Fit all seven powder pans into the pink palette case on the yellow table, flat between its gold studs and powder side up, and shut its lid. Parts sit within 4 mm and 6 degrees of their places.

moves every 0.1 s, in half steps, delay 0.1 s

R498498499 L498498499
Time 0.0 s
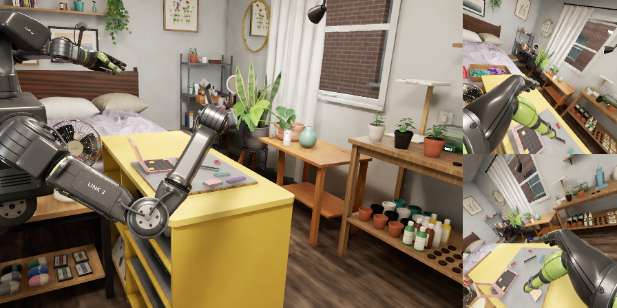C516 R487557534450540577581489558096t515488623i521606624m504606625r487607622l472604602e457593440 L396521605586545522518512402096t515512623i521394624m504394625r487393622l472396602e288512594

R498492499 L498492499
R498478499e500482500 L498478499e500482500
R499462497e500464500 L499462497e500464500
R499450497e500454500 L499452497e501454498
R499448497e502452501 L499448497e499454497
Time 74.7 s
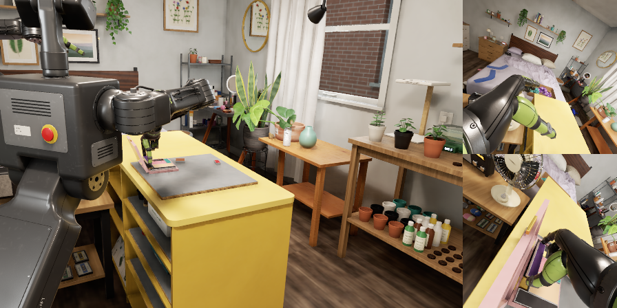C516 R415615621501600499457501590056t515499624i515595625m506545563r490542556l478541551e475535550 L351506608555545570574512434096t515512623i521394624m504394625r487393622l472396602e273497532

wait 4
R502498497
hold
hold
hold
R502500501
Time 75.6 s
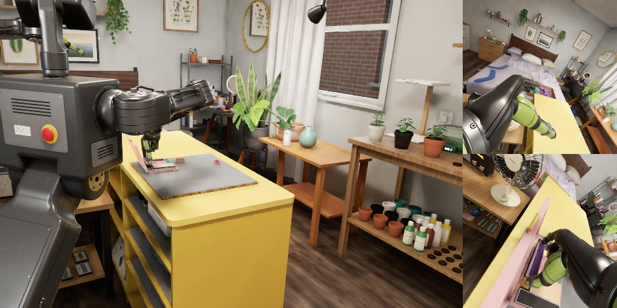C516 R415616620501600500458501591056t515499624i515595625m506545563r490542556l478541551e476536550 L351506607555545570574512434096t515512623i521394624m504394625r487393622l472396602e273497532

R502502504
R502506501
R502508501
R503508499
R504504498
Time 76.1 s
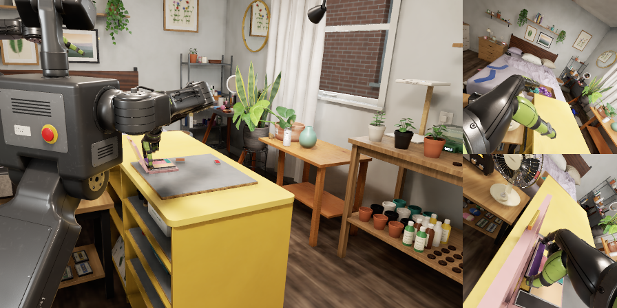C516 R415618622501600500458501591056t515499624i515595625m506545563r490542556l478541551e475537550 L351506607555545570574512434096t515512623i521394624m504394625r487393622l472396602e273497532

R504502498
R504502498
R503504499
R501504498
R502498497
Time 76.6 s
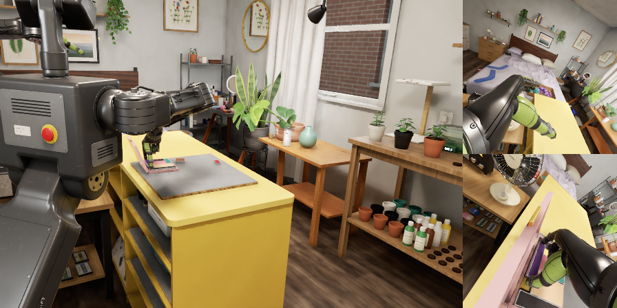C516 R416619622501600500458501591057t515498624i515595625m506545563r490542556l478541551e475538550 L351506607555545570574512434096t515512623i521394624m504394625r487393622l472396602e273497532

hold
Rt502520501i500482501r500501500
hold
hold
hold
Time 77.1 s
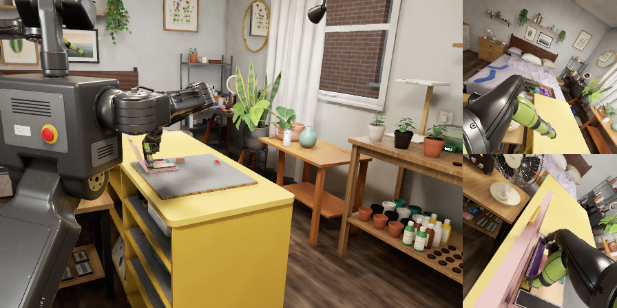C516 R416619621501600500458501591056t515498624i515595625m506545563r490543556l478541551e475538550 L351506607555545570574512434096t515512623i521394624m504394625r487393622l472396602e273497532

R501496498
R498496499500498500500
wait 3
Rt500510501i501491501
Rt499500500i500499500
Rt500498500i500502500
Rt500496500i499504500
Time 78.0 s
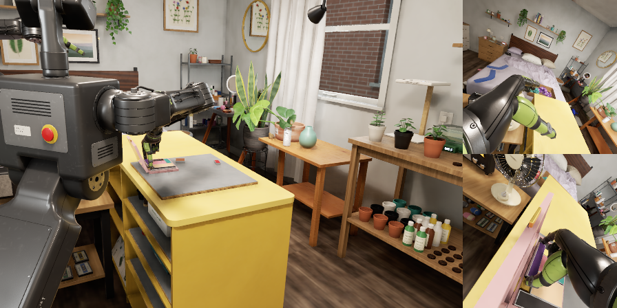C516 R416618622501600500457501590058t516498624i515596625m506545563r490543556l478541551e475538550 L351506607555545570574512434096t515512623i521394624m504394625r487393622l472396602e273497532

Rt500495500i500505500m500499503r500499502l500499502
Rm500500506r500498504l500499504
Rt500499500i501501500m500500506r500499503l500499503
Rm500500506r500499506l501499505
Rm500499505l501499504
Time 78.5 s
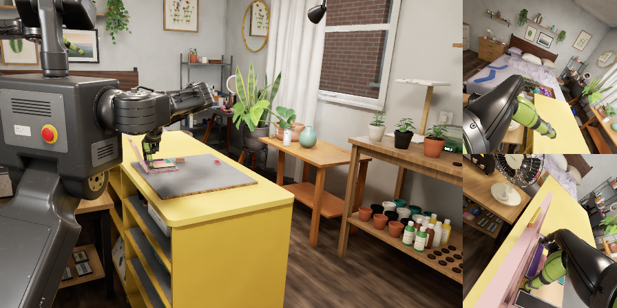C516 R416618622501600500457501590066t515492624i514601625m506544568r490541560l478540554e475538550 L351506607555545570574512434096t515512623i521394624m504394625r487393622l472396602e273497532

R501496498m500499505r500499505l501499504
R501494498r500500502l500500502
R501490498r500500502
R501480498r500500501
R502470497
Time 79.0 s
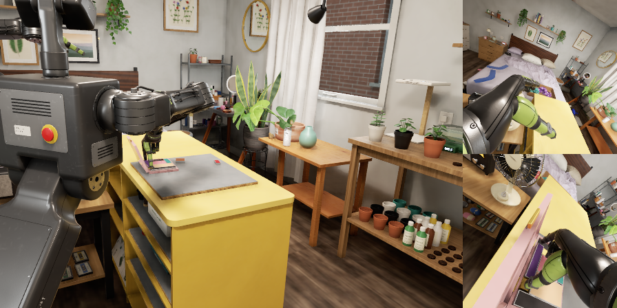C516 R416618622501600500457501590064t515493624i515601625m506543574r490541565l479539559e475537550 L351506607555545570574512434096t515512623i521394624m504394625r487393622l472396602e273497532

R500472496
R499484497
hold
R501498498
hold
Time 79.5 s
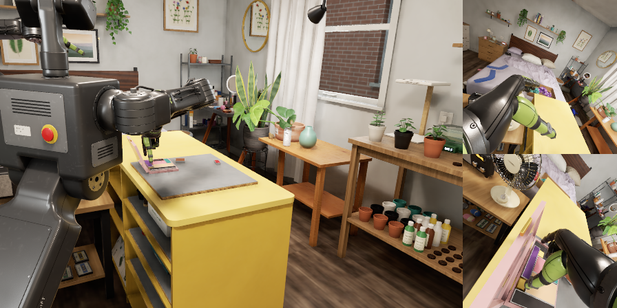C516 R416613622501600500457501590064t515493624i515601625m506543574r490540566l479539559e476535550 L351506607555545570574512434096t515512623i521394624m504394625r487393622l472396602e273497532

R502492497499502502500t500513500i500487500
R502480497501504503500
R504470500500512504500t499512500i500489500
R506470501499522506500t499501500i500499500
R510470503498530508500t500508500i500492500m500500499r500500499l500500499
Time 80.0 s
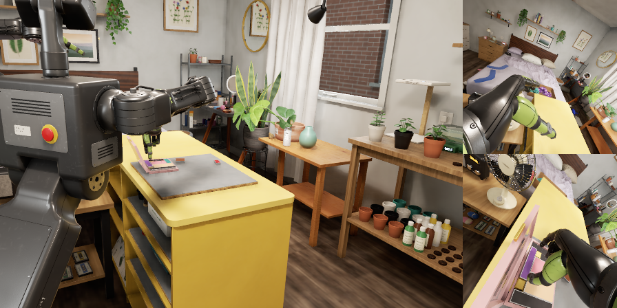C516 R416609622498600499463500593045t515506624i515588625m506543574r490540566l479539559e476533549 L351506607555545570574512434096t515512623i521394624m504394625r487393622l472396602e273497532

R515468507497534510500t500504500i500496500m500501500r500499500l501500500
R520470510497534512500t501511500i501491500m500500498r500500498l501500499
R522474513499534513500t500499500i500501500m500500501r500500501l500500501
R524480514500536512500t500499500
R527486516500536512500l500500501
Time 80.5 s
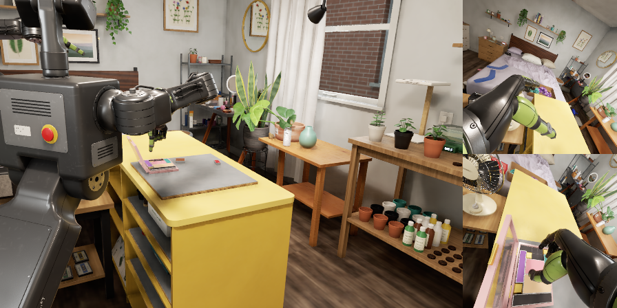C516 R420602625488599499493500600035t515512625i515582625m506543574r490540565l479539559e478529548 L351506607555545570574512434096t515512623i521394624m504394625r487393622l472396602e273497532

R529492517500536512500
R529496517502536513500
R529496517503536511500
R529498517503534511500
R528500519504534512500
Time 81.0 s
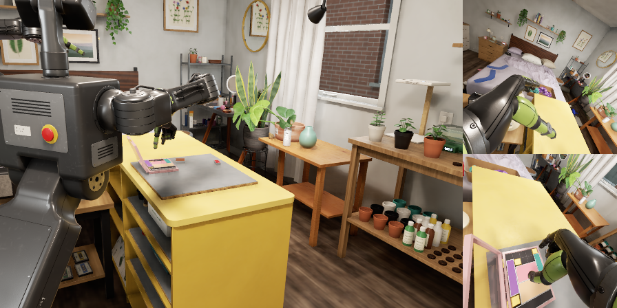C516 R427600631478597506527501596039t515510625i515584625m506543575r490540566l479539560e479530547 L351506607555545570574512434096t515512623i521394624m504394625r487393622l472396602e273497532

R529500517505536510500
R529500517505536510500
R527502516505536510500
R527504516507536509500
R527502516508534510500
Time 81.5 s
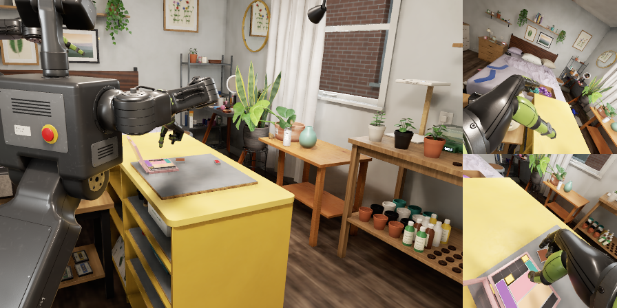C516 R434601637472594519557501582039t515510625i515584625m506543575r490540566l479539560e479533548 L351506607555545570574512434096t515512623i521394624m504394625r487393622l472396602e273497532

R527504516508534510500e490508505
R528506515509536508500
R524508514510536506500
R524512514509536508500
R522516513509536508500
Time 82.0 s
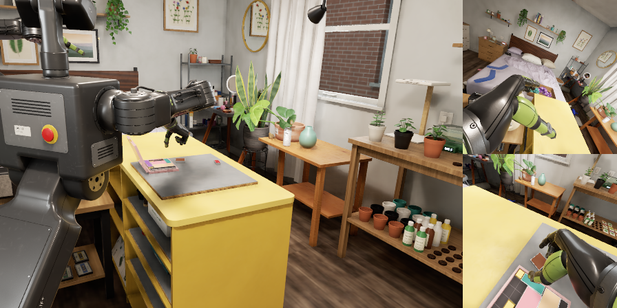C516 R441603642474590535581500559039t515510625i515584625m506543575r490540566l479539560e476536549 L351506607555545570574512434096t515512623i521394624m504394625r487393622l472396602e273497532

R519520511510536506500
R515524509511536504500
R513528505511536502500
R510528503511534502500
R506526501510530503500
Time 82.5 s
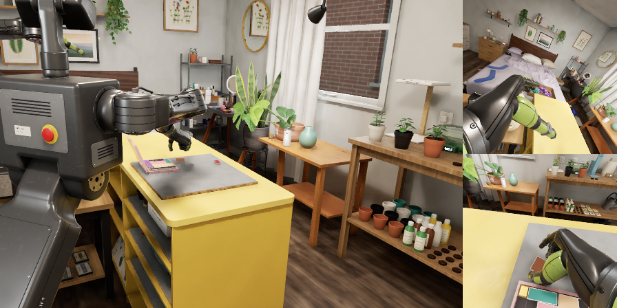C516 R446610646484585551596500529039t515510625i515584625m506543575r490540566l479539560e469543552 L351506607555545570574512434096t515512623i521394624m504394625r487393622l472396602e273497532

R503524499508524502500
R501524498504514500500
R502518497503506499500
R502510497
hold
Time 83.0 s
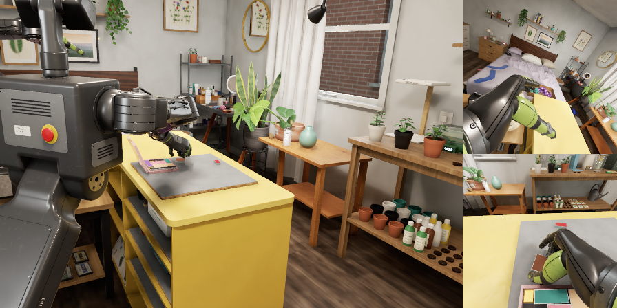C516 R447616646492582557599500514039t515510625i515584625m506543575r490540566l479539560e462550554 L351506607555545570574512434096t515512623i521394624m504394625r487393622l472396602e273497532

hold
R501496498
hold
hold
R501496498
hold
hold
R501498498
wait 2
R500500496500502500500
R498504492
R498506492
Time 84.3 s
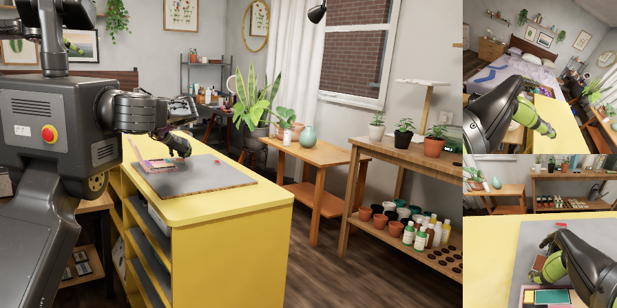C516 R447617646492582557599500514039t515510625i515584625m506543575r490540566l479539560e462550554 L351506607555545570574512434096t515512623i521394624m504394625r487393622l472396602e273497532

R500508496
R504508498
R501508498
R501508498
R499508497
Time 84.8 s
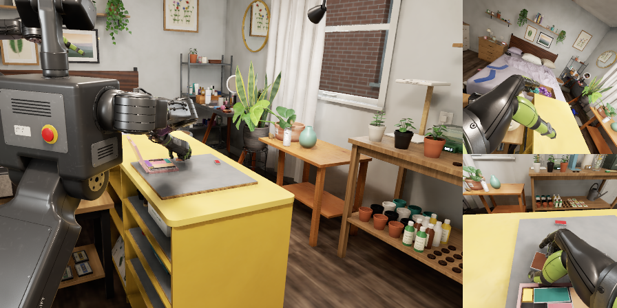C516 R447619646492582557599500513039t515510625i515584625m506543575r490540566l479539560e461551554 L351506607555545570574512434096t515512623i521394624m504394625r487393622l472396602e273497532

R502506497
R502506497
R501506498
R501498498
hold
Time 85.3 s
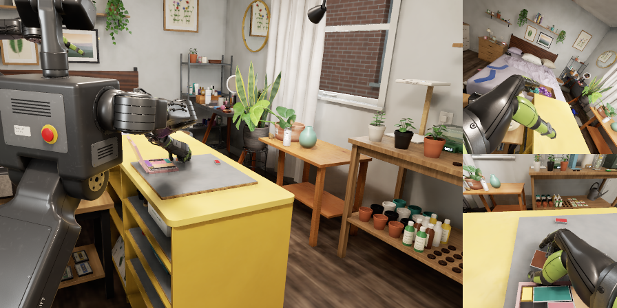C516 R447621646492582557599500513039t515510624i515584625m506543575r490540566l479539560e460553554 L351506607555545570574512434096t515512623i521394624m504394625r487393622l472396602e273497532

hold
hold
hold
hold
Rt500505500i500495500
Rt500512500i500488500
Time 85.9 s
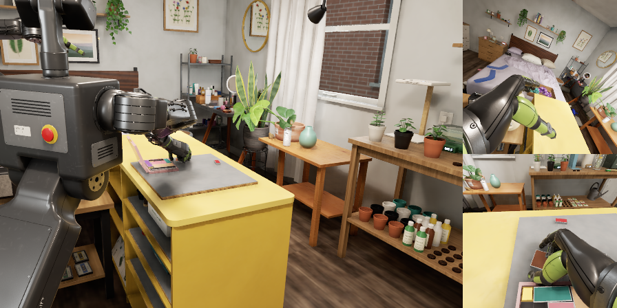C516 R447621646492582557599500514039t515510624i515584625m506543575r490540566l479539560e460553554 L351506607555545570574512434096t515512623i521394624m504394625r487393622l472396602e273497532

Ri500488500
Rt499511500i500493500
Rt499499500i500498500
Rt500503499i501494499m500500499r500500499l500500499
Rt500509498i501487498m500500497r500500497l500500497
Rt501516496i502483496l501500497
Rt500511498i501490498m500500497r500500497
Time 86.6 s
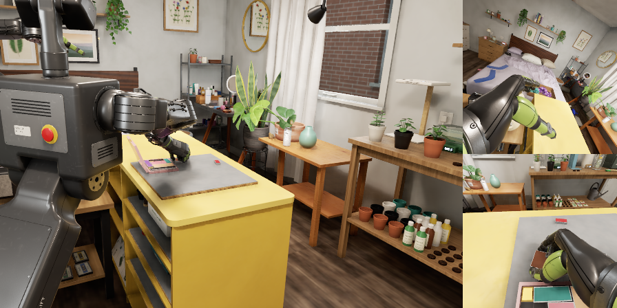C516 R447621646492582557599500513025t516518624i515573625m506543573r490540565l479539559e460553554 L351506607555545570574512434096t515512623i521394624m504394625r487393622l472396602e273497532

Rt499506499i500495499m500500497r500500497l501501498
Rm500500497l500500498
Rm500500497r500500497l500500498
Rt500506499m500500497r500500497l500500498
hold
R500500496i501494499m500500497r500501498l500501498
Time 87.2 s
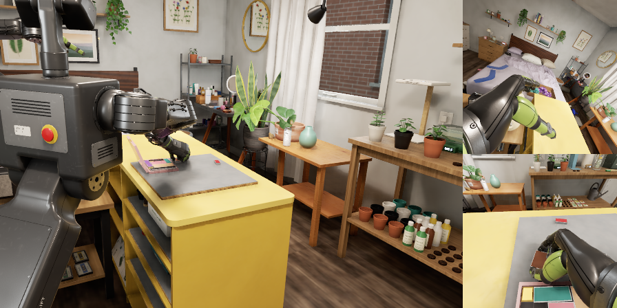C516 R447621646492582557599500513025t516518624i515573625m506544567r490540559l479540554e460553554 L351506607555545570574512434096t515512623i521394624m504394625r487393622l472396602e273497532

hold
hold
R499484497500496500500t500508499i501492499m500501498r500501499l500501499
R493468496500494500500t500510499i501490498
R475456492500488500500t500508499i500492499r500501498l500501499
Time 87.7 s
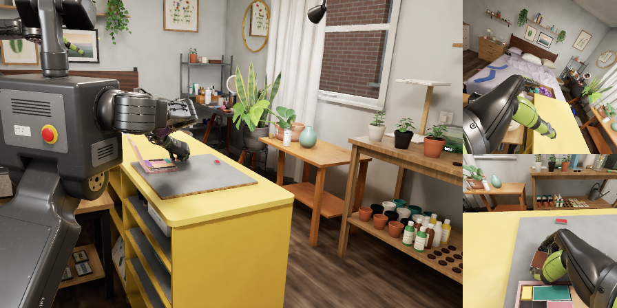C516 R446619646491582557599500515025t516519624i515573625m506544564r490541558l478541552e461552554 L351506608555545570574512434096t515512623i521394624m504394625r487393622l472396602e273497532

R454456484500482500500t500506499i500494499r499501499
R432462480500478500500
R420474478500476500500
R425492478500476500500m500500501
R440506483500480500500
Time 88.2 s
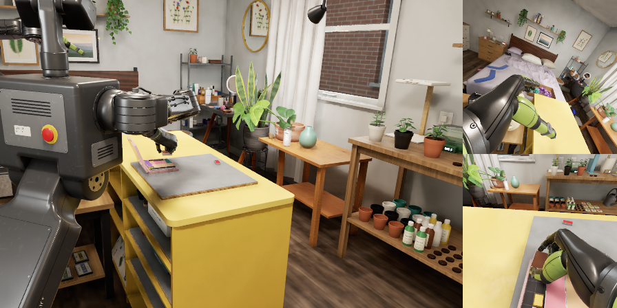C516 R430611641481582554594500533025t516519624i515573625m506545563r490542557l478542551e463545554 L351506607555545570574512434096t515512623i521394624m504394625r487393622l472396602e273497532

R464518490500486500500
R485522493
R498514496502496501500
hold
hold
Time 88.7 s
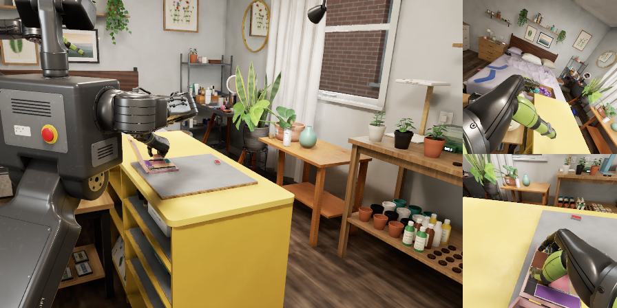C516 R423615640476582552591500542025t516519624i515573625m506545564r490542557l478542551e461547555 L351506608555545570574512434096t515512623i521394624m504394625r487393622l472396602e273497532

R501498498
hold
R499500497497500501500
R499504495495500501500
R499506495
R500508496
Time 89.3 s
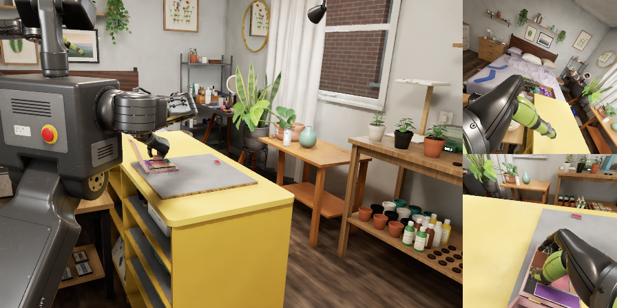C516 R422616639476583550591501541025t516519624i515573625m506545564r490542557l478542551e461547555 L351506607555545570574512434096t515512623i521394624m504394625r487393622l472396602e273497532

R504506498
R505504499
R505504499
R504504498
R501504498
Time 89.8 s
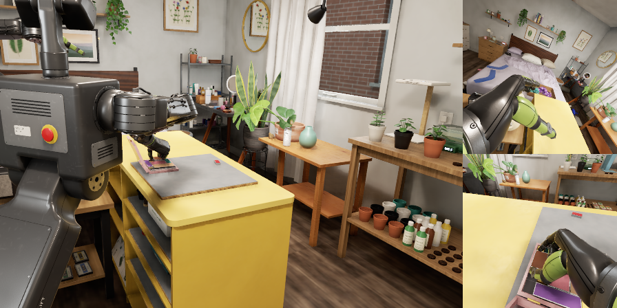C516 R423618639476583550591501542025t516518624i515572625m506545564r490542557l478542551e461548555 L351506607555545570574512434096t515512623i521394624m504394625r487393622l472396602e273497532

R501498498
Rt501508499i501493499m500500499
hold
Rt501510499i501491499r500501499
hold
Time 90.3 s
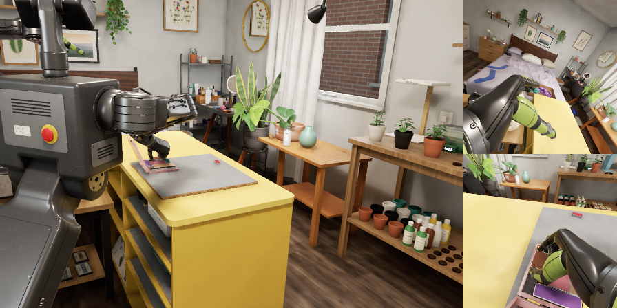C516 R423618639476583550591501542025t516518624i515572625m506545563r490542557l478542551e461548555 L351506608555545570574512434096t515512623i521394624m504394625r487393622l472396602e273497532

hold
hold
Rt500504499i500496499
Rt500499500i500501500
Rt500498500i500503500
Rt500496500i500505500
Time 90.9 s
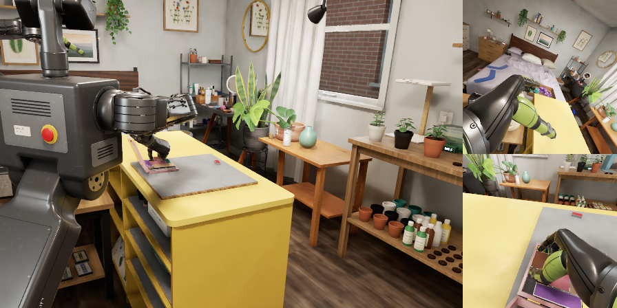C516 R423618639476583550591501542027t516517624i515573625m506545563r490543556l478542551e461548555 L351506607555545570574512434096t515512623i521394624m504394625r487393622l472396602e273497532

Rt500496500
Rt500498500
Ri500502500
Ri500502500
Ri500502500
R502496497i500502500
R502492497
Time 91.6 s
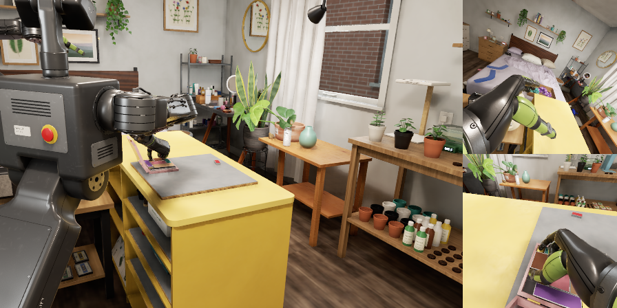C516 R423618639476583550591501542032t516514624i515578625m506545563r490543556l478542551e461548555 L351506607555545570574512434096t515512623i521394624m504394625r487393622l472396602e273497532

R501488498i500502500m500500501r500499501l500500501
R501480498i500501500m500499505r500498504l501498503
R501468498i500499500m500500506r500499503l500499503
R501470498i500499500m500500506r500499507l501498505
Rm500500506r500499505
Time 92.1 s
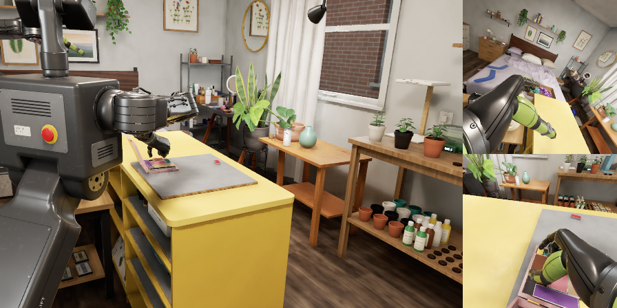C516 R423614639476583550591501542033t516514624i515580625m506544567r490541559l478540554e462546554 L351506608555545570574512434096t515512623i521394624m504394625r487393622l472396602e273497532

Rl500500503
Rm500500503r500500502l500500502
R499496497m500500502r500500502l500500502
R499488497
R501474498
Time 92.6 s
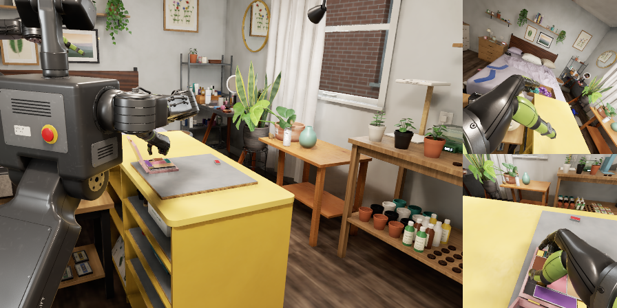C516 R423613639476583550591501542032t516514624i515579625m506544574r490540565l478539558e462545554 L351506608555545570574512434096t515512623i521394624m504394625r487393622l472396602e273497532

R502456497
R502438497
R502422497
R502412497
R499412497
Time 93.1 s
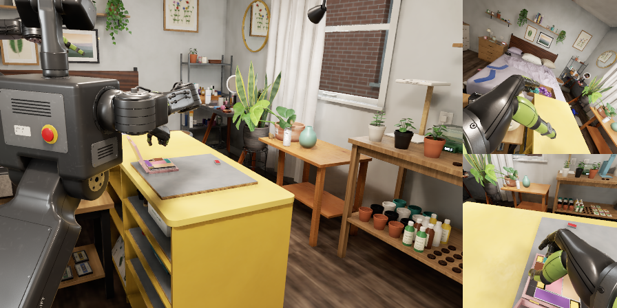C516 R423600639476583551591501541032t516514624i515579625m506544574r490540566l478539559e464537554 L351506607555545570574512434096t515512623i521394624m504394625r487393622l472396602e273497532

R501422498
R502440497
R502458497
R501474498
hold
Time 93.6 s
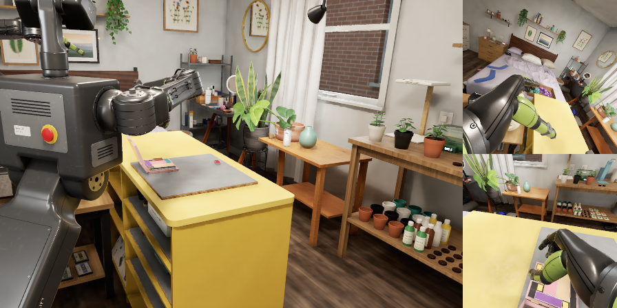C516 R423582639476583550591501541032t516514624i515579625m506544574r490540566l478539559e466527553 L351506607555545570574512434096t515512623i521394624m504394625r487393622l472396602e273497532

hold
hold
B500500498
B500499493
B500497486
B500495479
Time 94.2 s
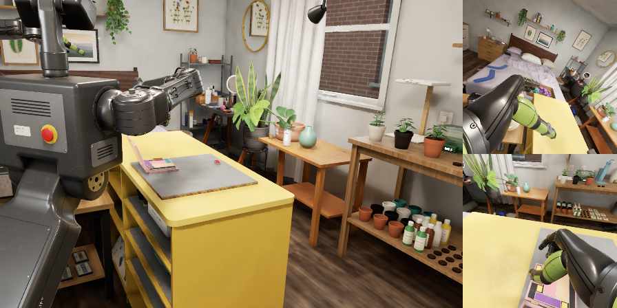C516 R424581639476583551591501541032t516514624i515579625m506544574r490540566l478539559e467527552 L352506608555545570574512434096t515512623i521394624m504394625r487393622l472396602e274497533

B500494472
B500492465
B499491458
B499490452
B499489446
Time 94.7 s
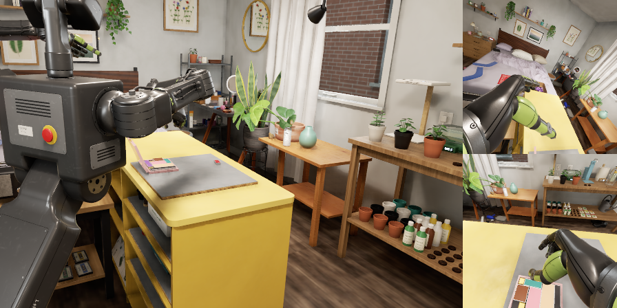C516 R445581632482583553595501530032t516514624i515579625m506544574r490540566l478539559e477527541 L370506610563546563566512426096t515512623i521394624m504394625r487393622l472396602e284497544

B499488441
B499487437
B499486432
B499485427
B499484424
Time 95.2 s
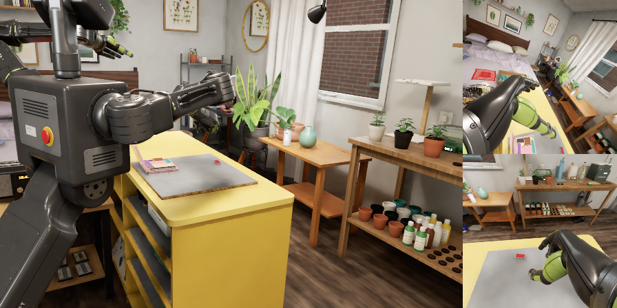C516 R483581613495583556600501508032t516514624i515579625m506544574r490540566l478539559e493527516 L404506607575545547547512413096t515512623i521394624m504394625r487393622l472396602e306497563

B499483421
B498483418
B498483417
B499483417
B499482415
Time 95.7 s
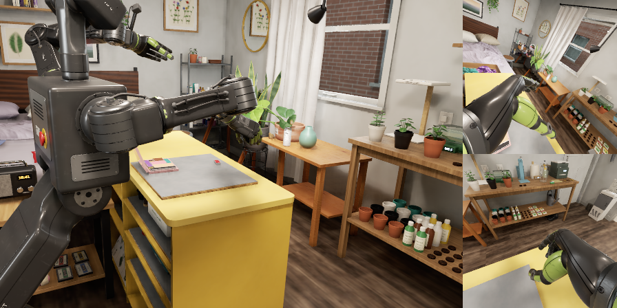C516 R524581574511583555598501478032t516514624i515579625m506544574r490540566l478539559e506527479 L448506592586546523519512403096t515512623i521394624m504394625r487393622l472396602e340497579

B498482416
B498482417
B498483418
B498484419
B499484421
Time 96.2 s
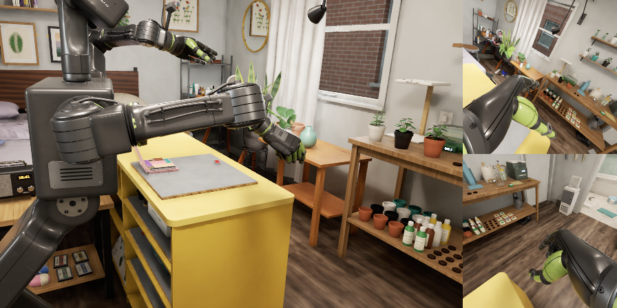C516 R554581522528583549586501449032t516514624i515579625m506544574r490540566l478539559e506527437 L487506563589546495488512401096t515512623i521394624m504394625r487393622l472396602e380497585

B499484426
B499485429
B499486433
B499487437
B499488441
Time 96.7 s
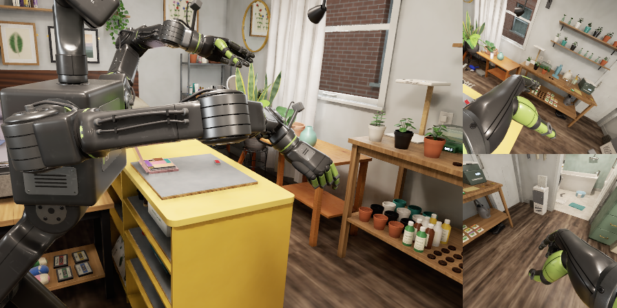C516 R565581471540583539568501427032t516514624i515579625m506544574r490540566l478539559e496527403 L512506529584546471461512409096t515512623i521394624m504394625r487393622l472396602e415497579

B499489447
B499490454
B500492460
B500493467
B500494474
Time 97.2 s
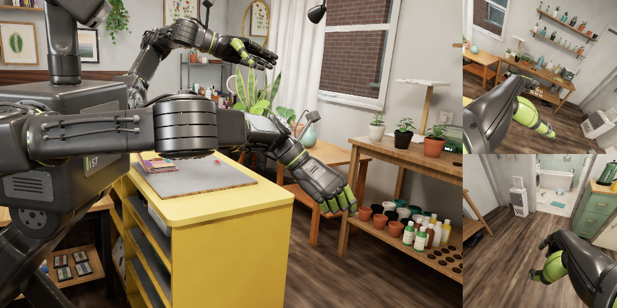C516 R564581435547583531553501415032t516514624i515579625m506544574r490540566l478539559e483527381 L523506502577545455445512418096t515512623i521394624m504394625r487393622l472396602e438497569

B500496480
B500498486
hold
hold
hold
